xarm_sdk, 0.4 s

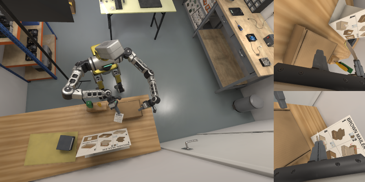R 543 -68 222, 82 16 -56, 57 -42 71, 0. L 586 132 146, 1 -67 -74, 1 -74 67, 0. Base. Camera 742 -143 1377, -26 25 -93, 42 90 13
right.set_servo_cartesian([542.6, -67.7, 222.0, 128.2, -25.6, 82.1])
right.set_gripper_position(2)
left.set_servo_cartesian([586.2, 131.9, 145.8, 137.8, -0.1, 0.9])
left.set_gripper_position(0)
base.move(0.0, 0.0, 0.0)

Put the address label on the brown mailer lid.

right.set_servo_cartesian([517.8, 26.6, 198.2, 128.3, -25.7, 100.9])
left.set_servo_cartesian([586.4, 132.0, 145.8, 137.8, -0.2, 0.9])
base.move(0.0, -0.1, 0.0)
